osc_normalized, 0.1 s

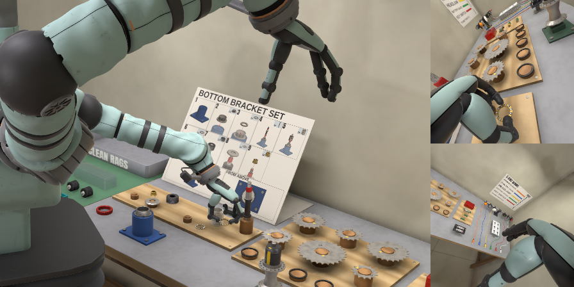R 331 -431 588, 0 0 -100, 100 0 0, 81, tips 13 -10 103, 18 89 104, 3 90 105. L 551 214 48, -10 -15 -98, -83 56 0, 13, tips 14 -20 90, 15 -55 92, 5 -37 56. Base. Camera -165 -1240 858, 40 85 -35, 91 -41 5

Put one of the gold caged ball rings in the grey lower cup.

[0.000, 0.000, 0.000, 0.000, 0.000, 0.000, -1.00, 0.000, 0.000, 0.000, 0.000, 0.000, 0.000, 0.000, 0.000, 0.000, -0.072, 0.040, 0.047, 0.003, -0.001, -0.027, 0.75, 0.001, -0.008, 0.004, -0.002, 0.009, 0.000, 0.000, 0.000, 0.000, 0.000, 0.000, 0.000]
